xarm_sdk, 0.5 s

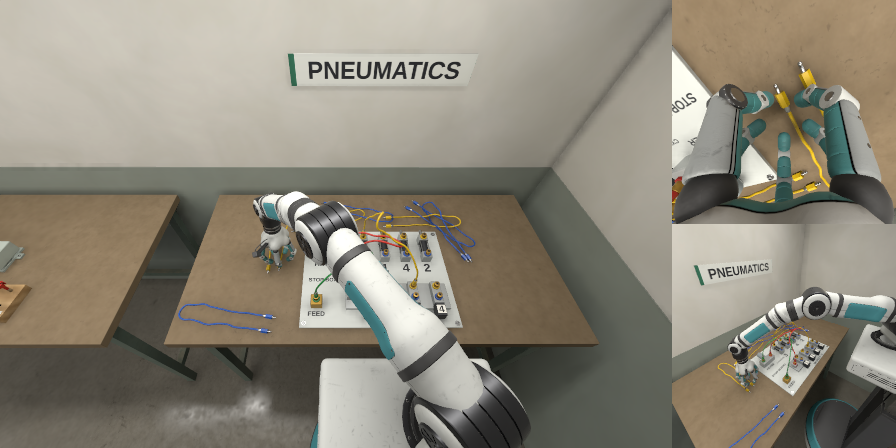R 595 402 42, -12 -2 -99, 98 15 -12, 50, tips 0 -33 147, 31 -10 146, 19 26 146, -19 27 146, -31 -10 147. Base. Camera 21 190 933, 64 0 -77, 0 -100 0
arm.set_servo_cartesian([595.4, 401.9, 41.8, -173.1, 0.0, 98.9])
arm.set_gripper_position(267)
arm.move_thumb(0.0, -33.0, 147.0)
arm.move_index(31.3, -10.2, 146.4)
arm.move_middle(19.4, 26.5, 146.1)
arm.move_ring(-19.0, 26.5, 146.4)
arm.move_little(-31.1, -10.0, 146.8)
base.move(0.0, 0.0, 0.0)

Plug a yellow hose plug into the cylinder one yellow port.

arm.set_servo_cartesian([606.4, 384.8, 92.0, -173.1, 0.0, 98.9])
arm.set_gripper_position(204)
arm.move_thumb(0.0, -25.3, 146.6)
arm.move_index(25.7, -7.8, 146.5)
arm.move_middle(16.5, 22.5, 146.2)
arm.move_ring(-15.0, 20.8, 146.4)
arm.move_little(-24.7, -8.0, 146.2)
